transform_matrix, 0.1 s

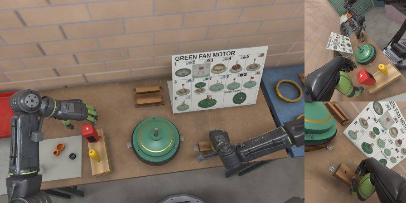R 395 -135 809, 0 -13 -99, 100 -1 0, 10, tips 17 29 107, 18 65 108, 7 44 74, -10 40 66, -21 39 59. L 468 384 1040, -1 1 -100, -11 99 1, 62, tips 15 -8 125, 21 -85 126, 4 -85 125, -12 -86 122, -27 -88 110. Base. Camera 139 171 1799, 45 -6 -89, -13 -99 0
right matrix: 0.014 1.000 -0.005 0.395 0.991 -0.015 -0.131 -0.135 -0.131 -0.003 -0.991 0.809; gripper: 0.010; thumb: 0.017 0.029 0.107; index: 0.018 0.065 0.108; middle: 0.007 0.044 0.074; ring: -0.010 0.040 0.066; little: -0.021 0.039 0.059
left matrix: -0.993 -0.114 -0.007 0.468 -0.114 0.993 0.007 0.384 0.006 0.008 -1.000 1.040; gripper: 0.062; thumb: 0.015 -0.008 0.125; index: 0.021 -0.085 0.126; middle: 0.004 -0.085 0.125; ring: -0.012 -0.086 0.122; little: -0.027 -0.088 0.110
base: 0.000 0.000 0.000

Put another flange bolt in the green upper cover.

right matrix: 0.014 1.000 -0.005 0.395 0.991 -0.015 -0.130 -0.135 -0.130 -0.003 -0.991 0.809; gripper: 0.005; thumb: 0.017 0.034 0.107; index: 0.018 0.060 0.108; middle: 0.007 0.044 0.073
left matrix: -0.993 -0.114 -0.007 0.468 -0.115 0.993 0.007 0.384 0.006 0.008 -1.000 1.040
